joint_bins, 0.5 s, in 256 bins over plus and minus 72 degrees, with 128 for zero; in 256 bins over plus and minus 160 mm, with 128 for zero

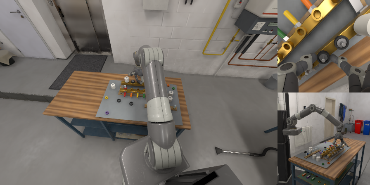R joints 16 55 2 70 -20 64 -47, 723 -168 100, 0 0 -100, 96 28 0, 34, tips 0 -30 176, 30 124 158, 0 27 178, -30 123 158. Torso joints 837. Base. Head -22 51. Camera 11 128 861, 59 -24 -77, -38 -92 0

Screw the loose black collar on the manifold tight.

120 128 113 129 144 127 186 25 128 133 126 128 121 134 128 119 125 128 119 135 128 128 128 128 128 128
